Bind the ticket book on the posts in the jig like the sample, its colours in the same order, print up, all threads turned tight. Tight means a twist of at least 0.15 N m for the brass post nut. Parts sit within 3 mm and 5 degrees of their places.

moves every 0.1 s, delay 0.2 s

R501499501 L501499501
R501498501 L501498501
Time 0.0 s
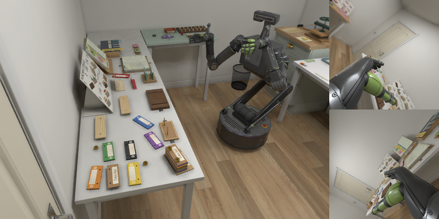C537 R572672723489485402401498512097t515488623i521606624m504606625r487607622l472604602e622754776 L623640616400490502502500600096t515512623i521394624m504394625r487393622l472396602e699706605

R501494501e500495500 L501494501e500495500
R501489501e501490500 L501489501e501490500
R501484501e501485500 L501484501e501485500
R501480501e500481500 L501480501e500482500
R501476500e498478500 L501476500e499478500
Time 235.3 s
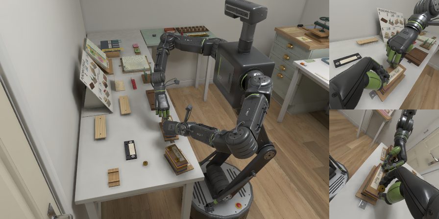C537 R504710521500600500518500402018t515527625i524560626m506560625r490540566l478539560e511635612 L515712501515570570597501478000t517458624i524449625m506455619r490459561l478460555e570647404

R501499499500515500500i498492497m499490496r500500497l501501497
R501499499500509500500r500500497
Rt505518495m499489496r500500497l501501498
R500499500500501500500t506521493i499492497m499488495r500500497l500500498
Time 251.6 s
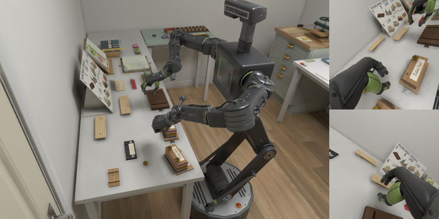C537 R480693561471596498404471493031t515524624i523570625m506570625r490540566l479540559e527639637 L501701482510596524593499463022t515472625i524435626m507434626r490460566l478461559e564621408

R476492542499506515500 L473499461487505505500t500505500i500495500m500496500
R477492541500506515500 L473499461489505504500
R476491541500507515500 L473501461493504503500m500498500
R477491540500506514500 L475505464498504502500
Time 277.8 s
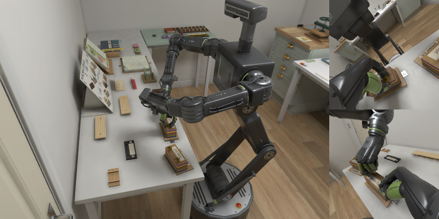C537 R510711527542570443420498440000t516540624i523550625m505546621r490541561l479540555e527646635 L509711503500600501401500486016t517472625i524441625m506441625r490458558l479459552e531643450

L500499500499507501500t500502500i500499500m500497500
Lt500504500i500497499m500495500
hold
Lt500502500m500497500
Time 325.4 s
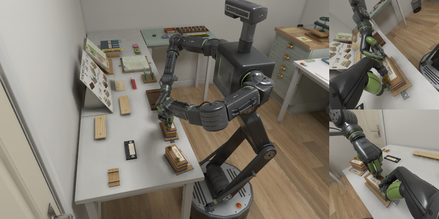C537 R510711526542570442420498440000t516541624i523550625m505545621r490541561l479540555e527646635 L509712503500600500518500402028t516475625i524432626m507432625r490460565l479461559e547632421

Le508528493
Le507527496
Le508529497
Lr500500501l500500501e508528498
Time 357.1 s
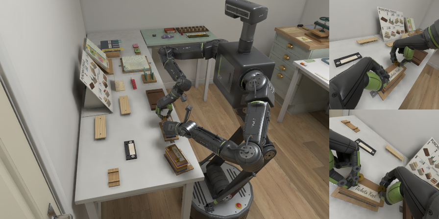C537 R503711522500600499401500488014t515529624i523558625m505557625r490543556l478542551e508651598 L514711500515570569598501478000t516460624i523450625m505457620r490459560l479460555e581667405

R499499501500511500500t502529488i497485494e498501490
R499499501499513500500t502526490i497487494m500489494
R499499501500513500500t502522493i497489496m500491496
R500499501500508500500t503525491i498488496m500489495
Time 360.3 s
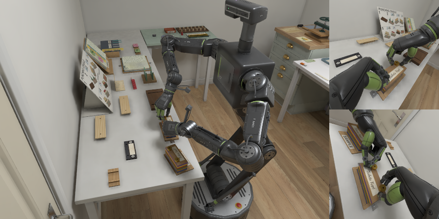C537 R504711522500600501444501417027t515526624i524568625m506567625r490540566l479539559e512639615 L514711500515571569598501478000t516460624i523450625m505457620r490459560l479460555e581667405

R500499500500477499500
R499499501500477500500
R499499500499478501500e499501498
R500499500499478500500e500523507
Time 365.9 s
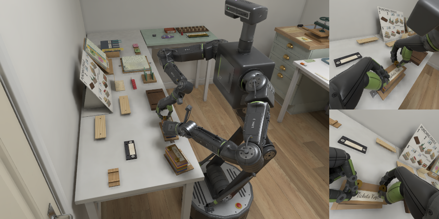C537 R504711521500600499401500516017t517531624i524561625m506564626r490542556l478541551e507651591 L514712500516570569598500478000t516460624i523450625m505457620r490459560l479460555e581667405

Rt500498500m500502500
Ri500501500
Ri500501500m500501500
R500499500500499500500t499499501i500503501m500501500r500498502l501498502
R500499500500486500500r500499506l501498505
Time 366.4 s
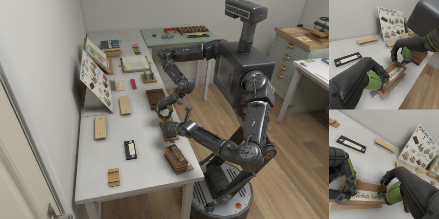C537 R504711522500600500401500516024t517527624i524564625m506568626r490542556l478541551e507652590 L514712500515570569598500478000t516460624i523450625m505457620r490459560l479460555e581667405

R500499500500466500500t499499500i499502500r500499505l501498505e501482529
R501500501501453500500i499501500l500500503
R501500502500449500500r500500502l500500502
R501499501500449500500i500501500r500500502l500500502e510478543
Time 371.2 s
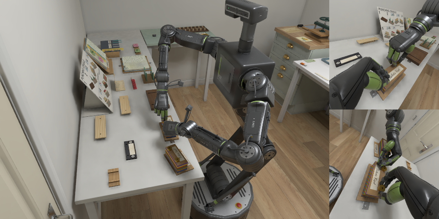C537 R503710521500600501491501400016t514529624i524560625m506559625r490540563l479539558e511624610 L514712500515570569598501478000t516460624i523450625m505457620r490459560l479460555e581667405

R499498500500532500500t504514496i499493498m500493497r500500497l500500498
R499498499500536500500l500500498
R500498499500538501500r500501497l500500498
R500498499500538501500l500501498
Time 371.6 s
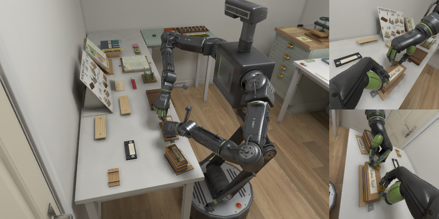C537 R503711521500600500453500412016t514529624i524559625m506559625r490540560l479540555e512636615 L514712500515571569598501478000t516460624i523450625m505457619r490459560l479460555e581667405

R499498499499538500500e493516474
R499498499500538500500r500501498l500501499
R500498499500538500500e492512465
R500498500500538500500e493508462
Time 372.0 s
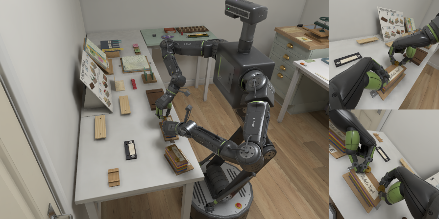C537 R503711522500600500413500450015t514529624i524559625m506559625r490541558l479540552e510645608 L514712500515571569598500478000t516460624i523450625m505457619r490459560l479460555e581667405

R499498499501538500500t504515496r499501499l500501499
R499498499501532500500
R500498499501518500500 Lm501494505
Re499499493
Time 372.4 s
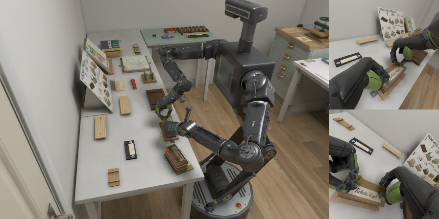C537 R503711522500600499400500510015t514529624i524558625m506559625r490542556l478541551e507652591 L514712500515571569598501478000t516460624i523450625m505457619r490459560l479460555e581667405

R499498500500501500500
hold
hold
Rt503509498i499496499m500496499
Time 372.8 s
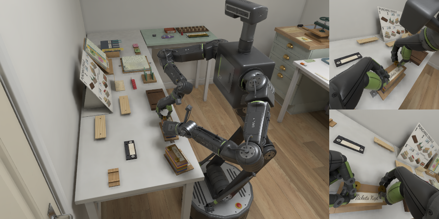C537 R503711522500600500402500519015t514529624i524558625m506559625r490543556l478542551e507652589 L514712500515570569598500478000t516460624i523450625m505457619r490459560l479460555e581666405

Rt501502500i500499500m500499500
Rt500498500i500502500m500502500
Rt500497500i500504500m500504500
Rt501495500i500509500m500508500r500499501l500499501
R501500501m500507500r501497503l500500503
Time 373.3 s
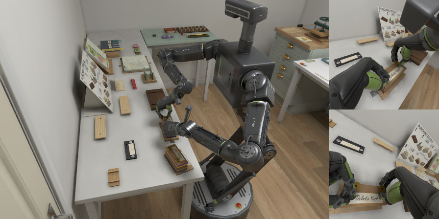C537 R503710521500600499402500519019t513526625i524559625m506560625r490543556l478542551e507652589 L514712500515570569598500478000t516460624i523450625m505457619r490459560l479460555e581667405

R501500501t501499500r500498506l501498505
Rt501503500l501499503
R501500501500492500500r500500503l501498503
R501500500500472500500r500500502l501499504
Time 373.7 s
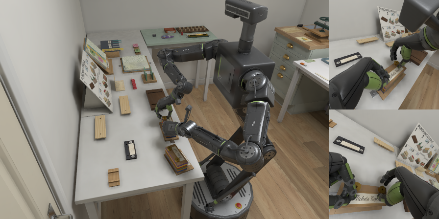C537 R503710521500600500402500519031t514522625i524567625m506568625r490540559l478541554e507652589 L514712500515570569598500478000t516460624i523450625m505457619r490459560l479460555e581667405

R500499500500455500500r500500502l501499503e503480540
R501499501500448500500r500500502l500500502
R501499501500447500500r500500502e510479544
R501500501500447500500r500500502 Lm500493505
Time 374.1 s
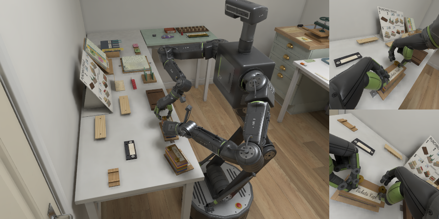C537 R503710521500600500401500483028t515525625i524568625m506568625r490540563l479539558e507647598 L514712500516570569598500478000t516460624i523450625m505457619r490459560l479460555e581667405

R502500501500450500500e508474526
R501499501499458500500e504468511
R501498500499464499500
R501499500500468499500
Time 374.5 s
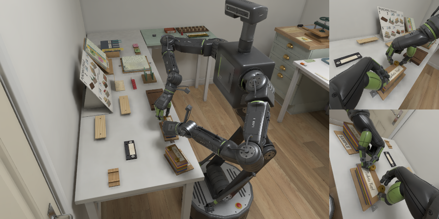C537 R503711521500600501441501419028t515525625i524568625m506568625r490540566l479539559e511638613 L514712500515571569598500478000t516460624i523450625m505457619r490459560l479460555e581666405

R500499500500473500500
R498499500499478500500e498486490
R499499500499480500500e499510501
R501499500500480500500e500527508
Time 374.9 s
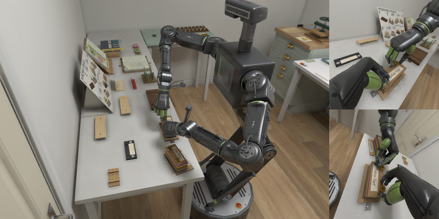C537 R503710521500600501485501401028t515525625i524568625m506568625r490540566l479539559e511624610 L514712500515571569598501478000t516460624i523450625m505457619r490459560l479460555e581667405

R502500501500480500500e501532509
R501499501500486500500
R500499501500494500500
hold
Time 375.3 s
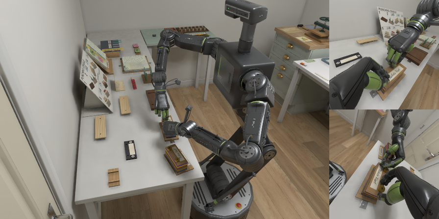C537 R503710521500600500514500401028t515525625i524568625m506568625r490540566l479539559e511632612 L514712500515571569598501478000t516460624i523450625m505457619r490459560l479460555e581667405

hold
R501499500
hold
R501500500
hold
R501500500
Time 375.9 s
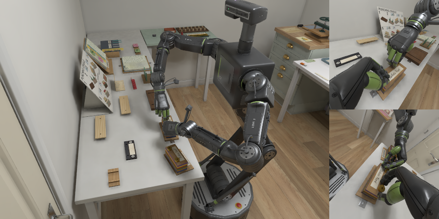C537 R503710521500600500519500402028t515525625i524568625m506568625r490540566l479539559e511633612 L514712500515571569598501478000t516460624i523450625m505457619r490459560l479460555e581667405

hold
R501500500
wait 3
Rt500506500i499494500m500495500
hold
Rt500503500i500494500m500495500 Lm501494505
Rt500500499i500494500m500495500
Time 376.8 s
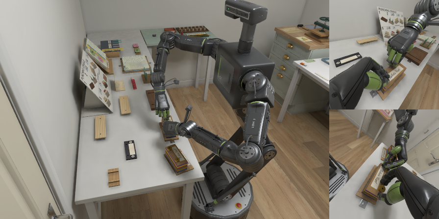C537 R503711521500600500519500402023t515527625i524565626m506565625r490540566l479539559e511634612 L514712500515571569598501478000t516460624i523450625m505457619r490459560l479460555e581667405

Ri500494500m500495500
Ri500499500m500495500
Rt500507499i499497499m500498499
R500499501500502500500t501516496i499494497m500496497r500501498l500500498
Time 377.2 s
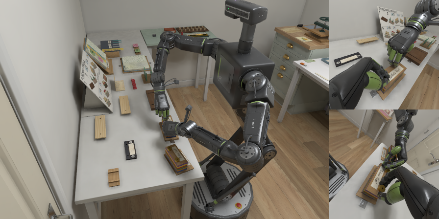C537 R504711521500600500519500402019t515526624i524559626m506560626r490540566l479539559e511634612 L514712500515570569598500478000t516460624i523450625m505457619r490459560l479460555e581667405

R500500501500511500500t502518496i498492497m500495497r500500497l501500497
R500500500500520501500m500494497r500500497
R500499500500523501500i498491497m500493497r500500497l501501497e501484501
R501499500500524500500r500500497
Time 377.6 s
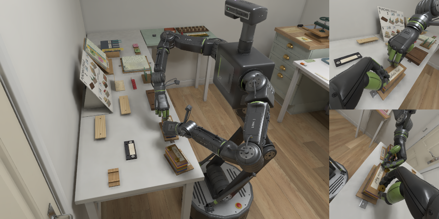C537 R503711521500600500512500401016t515529624i524559625m506560625r490540564l479539558e511632612 L514712500516570569598500478000t516460624i523450625m505457619r490459560l479460555e581667405

R500499500500525499500m499493497r500500497l500500498
R500499500500525500500r500500497l500500498
R500499500499529500500
R499498500499535500500r500501498l500501498
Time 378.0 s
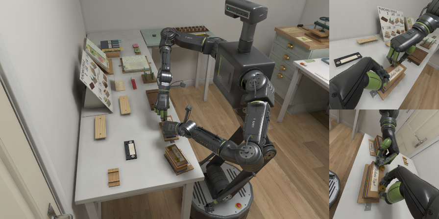C537 R504711521500600501478501403015t514529624i524558625m507560625r490540560l479540554e511629613 L514712500516570569598500478000t516460624i523450625m505457619r490459560l479460555e581667405

R499498500500538501500t504516495m500492497r500501498
R499498500500539501500m500493497e494519484
R499498500499538500500m500492497r500501499l500501499
R499498500500537500500t504515496m500493497
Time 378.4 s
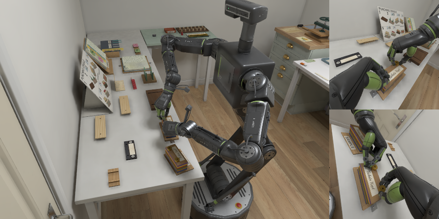C537 R504711521500600500435500424015t514530624i524558625m506560625r490541558l479540552e512641613 L514712500515570569598500478000t516460624i523450625m505457619r490459560l479460555e581667405

R499498500500537500500t505518494m500492496r499501499e493514466
R499498500500538500500t505520494i498490497m499491496r499501499
R499498500500538500500t505522492i498489496m499490495r499501499e496514463
R499499500501536500500
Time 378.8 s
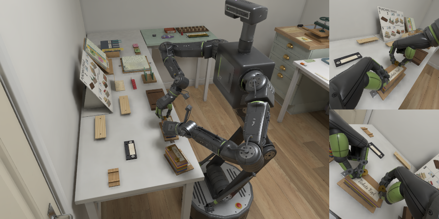C537 R503711521500600499403500477015t514529624i524558625m507560625r490542556l478541551e508650599 L514712500515570569598500478000t516460624i523450625m505457619r490459560l479460555e581667405

R499499500501524500500r500501500
Rt504522493
hold
R500498500500500500500
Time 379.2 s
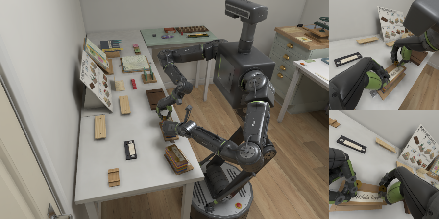C537 R503711521500600500402500518014t514530624i524558625m506560625r490542556l478542551e507654590 L514712500515570569598500478000t516460624i523450625m505457619r490459560l479460555e581667405

R500498500
Rt504518495i498492497m500492497
Rt502507498i499497499m500497499
Rt500499500i500501500m500501500
Rt500497500i500503500m500503500
Rt500496500i500505500m500505500
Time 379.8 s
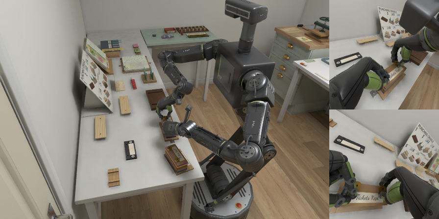C537 R503711521500600500402500519015t514529624i524558625m506560625r490543556l478542551e507654590 L514712500515570569598500478000t516460624i523450625m505457619r490459560l479460555e581667405

Rt501495500i500509500m500507500r500500503l500499503
Rt501498500m500505500r500500504
Rt501501500r500496505l501497504
R500500501500498500500r500498505l501499504
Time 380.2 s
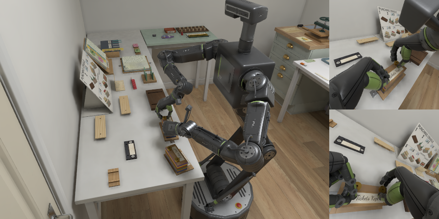C537 R503710521500600500402500519026t514524624i524564625m506566625r490543557l478541552e507654590 L514712500515570569598500478000t516460624i523450625m505457619r490459560l479460555e581667405

R500500501500481500500r500500503l501499504e499488517
R501500501500460500500r500501503
R502499501500449500500r500500502l500500502
R502499501500447500500e509479545
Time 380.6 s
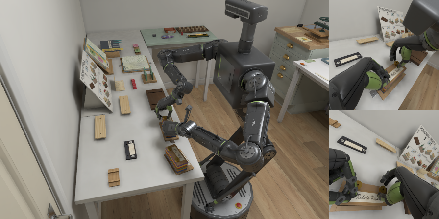C537 R503711521500600500400500500029t515525624i524568625m506568625r490541563l479539558e507650597 L514712500516570569598500478000t516460624i523450625m505457619r490459560l479460555e581667405

R502499501500447500500r500499501l500500501
R502500501500447500500e509473530
R501500500500455500500
R501499500499463499500e501468502
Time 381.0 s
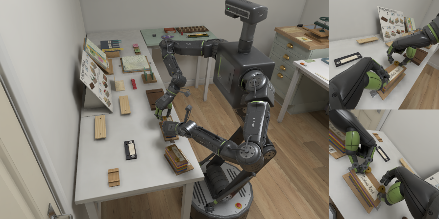C537 R503711521500600501422501437028t515525624i524568625m506568625r490541565l478539559e510643610 L514712500515570569598500478000t516460624i523450625m505457619r490459560l479460555e581667405

R501499500499467499500
R500499501499471500500
R500500501500475500500
R499499500500477500500e498499494
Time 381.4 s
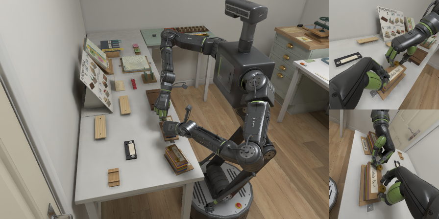C537 R504711521500600500477500403028t515525624i524568625m506568625r490540566l478539559e511626611 L514712500515570569598500478000t516460624i523450625m505457619r490459560l479460555e581666405

R500499499500478500500e500524508
R501500501500478500500e501533511
R502499501500485500500
hold
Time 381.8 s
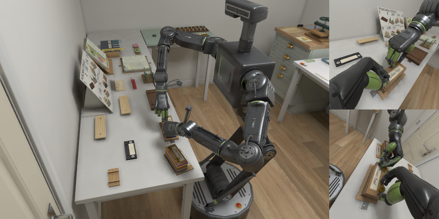C537 R503711521500600500506500400028t515525624i524568625m506568625r490540566l478539559e511628611 L514712500515570569598500478000t516460624i523450625m505457619r490459560l479460555e581667405

R501500500500499500500 Lm501493506
hold
Rt500504500i500496500m500496500
Rt500505500i500495500m500495500
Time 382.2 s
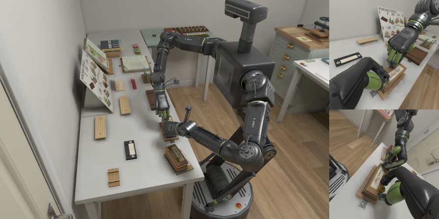C537 R504711521500600500519500402028t515525624i524568625m506568625r490540566l478539559e511633612 L514712500515570569598500478000t516460624i523450625m505457619r490459560l479460555e581667405

Rt500505500i500495500m500495500
Rt500499500i500494500m500495500
Rt500499500i500495500m500495500
Ri500494500m500495500
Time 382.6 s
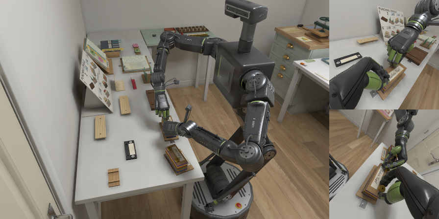C537 R503711521500600500519500402021t515528625i524563625m506563625r490540566l478539559e511633612 L514712500516570569598500478000t516460624i523450625m505457619r490459560l479460555e581667405

Ri500494500
Rt501510498i499496499m500497498
R500499501500501500500t502520495i498494497m500493496r500500497l501501498
R500499501500505500500t503527491i497490495m500490494
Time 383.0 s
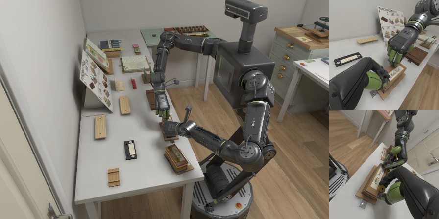C537 R504711521500600500519500402018t515526625i525558626m506559626r490540566l478539559e511633612 L514712500516570569598500478000t516460624i523450625m505457619r490459560l479460555e581667405

R500499500500511500500m499489495r500500497l501501497
R500499500500516500500t503526491i497487495m499488494r500500497
R501499500500516500500t503525491l500500498
R501499500499510500500r500500497l500500498
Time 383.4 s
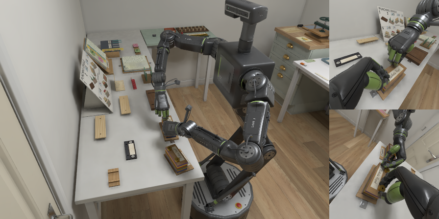C537 R503711521500600500508500400015t515529624i524558625m506559625r490540562l479540557e511630612 L514712500516571569598500478000t516460624i523450625m505457619r490459560l479460555e581666405

R500499500500504500500
Ri498487495m499488495r500501497l500501498
hold
R500499500500501500500r500501498l500501498
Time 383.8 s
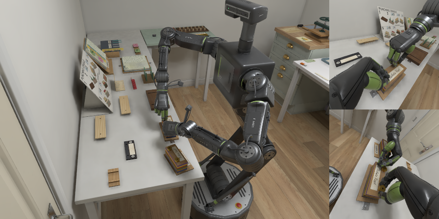C537 R503711521500600500495500400015t514529624i523558625m506559625r490540560l479540554e511628612 L514712500516571569598500478000t516460624i523450625m505457619r490459560l479460555e581667405

R500499500500506500500
R500499500500512500500
R500499500500515500500r500501499l500501499
R500499500500516500500
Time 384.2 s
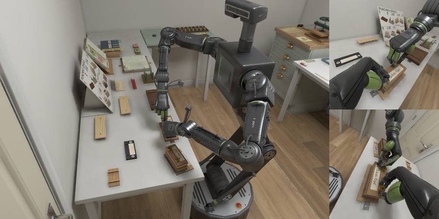C537 R503711521500600500489500401014t514529624i524558625m505558625r490541557l478541552e511627611 L514712500516571569598500478000t516460624i523450625m505457619r490459560l479460555e581666405

R500499500499512500500
Rr499501499e500501500
hold
Lm500493505
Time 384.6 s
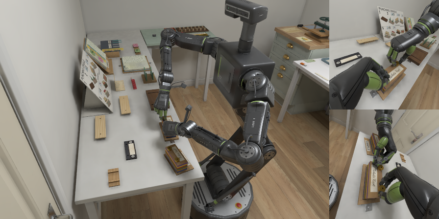C537 R503711521500600500472500404014t514529624i524558625m505558625r490542556l478542551e512630613 L514712500516571569598500478000t516460624i523450625m505457619r490459560l479460555e581667405

hold
R500497500 L505511500
R500497500501505500500
R500498500501512501500
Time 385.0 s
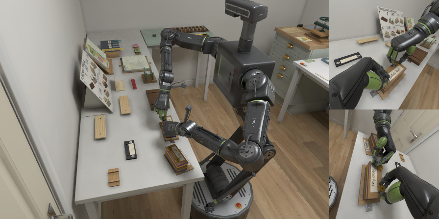C537 R503711521500600499471500404014t514529624i524558625m505558625r490543556l478542551e511629613 L514712500515571569598500478000t516460624i523450625m505457619r490459560l479460555e581666406

R500498500500516501500
R500498500499516500500
R500498500499511500500
R500498500500505500500
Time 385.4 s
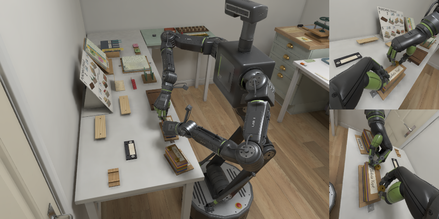C537 R503711521500600500455500411014t514529624i524558625m505558625r490543556l478542551e512633614 L514712500515571569598500478000t516460624i523450625m505457619r490459560l479460555e581666406

hold
hold
R500498500500507500500
R500498500500514500500
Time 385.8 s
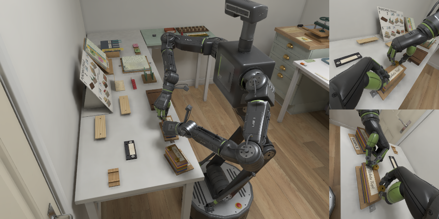C537 R503711521500600500449500414014t513530624i524558625m505558625r490543556l478542551e512636614 L514712500515571569598500478000t516460624i523450625m505457619r490459560l479460555e581666405

R500498500500516501500
R500498500500515501500
R499497500500510500500t509525491i497487495
hold
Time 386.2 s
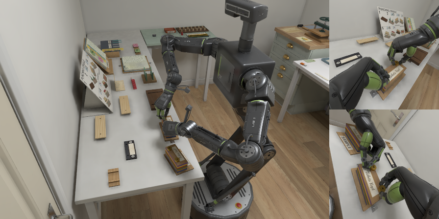C537 R503711521500600500434500425014t511530624i524558625m505558625r490543556l478542551e511639613 L514712500515571569598500478000t516460624i523450625m505457619r490459560l479460555e581666406

R500498500
hold
R501499500500501500500e499497498
R501498500500507500500e498500495
R500498499500513500500
